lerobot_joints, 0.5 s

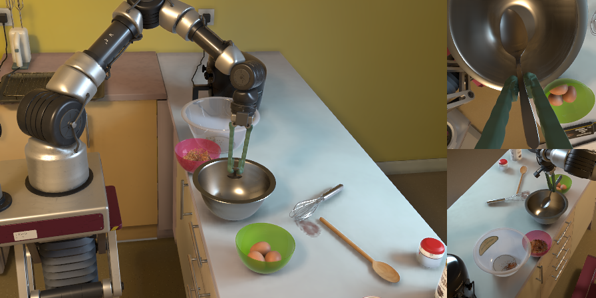R joints 45 56 -68 108 -131 -61 -112, 9 -468 187, -16 10 -98, -36 -93 -4, 7. Torso joints 339. Camera -1119 -56 940, 82 -27 -50, -28 -96 6
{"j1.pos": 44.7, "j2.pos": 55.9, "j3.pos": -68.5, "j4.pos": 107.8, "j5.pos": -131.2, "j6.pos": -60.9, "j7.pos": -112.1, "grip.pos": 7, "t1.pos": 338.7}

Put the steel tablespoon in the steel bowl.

{"j1.pos": 45.5, "j2.pos": 58.2, "j3.pos": -66.8, "j4.pos": 108.3, "j5.pos": -128.2, "j6.pos": -59.1, "j7.pos": -113.5, "grip.pos": 0, "t1.pos": 338.6}
